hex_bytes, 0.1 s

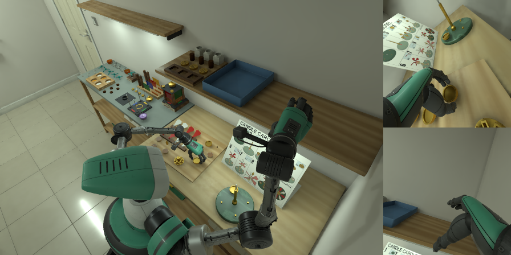R 226 456 481, 18 64 75, 58 -68 45, 96, tips 15 -12 123, 21 106 124, 4 106 125, -13 107 122, -28 104 102. L -67 1099 835, 0 100 0, -88 0 48, 50, tips 15 -14 124, 24 -79 125, 6 -80 125, -10 -40 66, -21 -39 60. Base. Camera 1133, -6 70 71, 100 9 0

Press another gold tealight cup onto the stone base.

800800800800800800000800800800800800800800800800800800800800800800800800800800800800958800800800800800800800800800800800800800800800800800800
